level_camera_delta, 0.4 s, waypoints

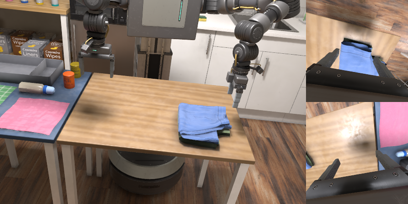R -183 511 1017, 0 100 0, -100 0 5, 109. L 392 576 1011, 0 100 0, -6 0 -100, 104. Base. Camera 723, 5 53 85, 100 -9 0

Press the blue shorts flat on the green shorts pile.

R500500500500500499500 L497503489500500500495 B500500500
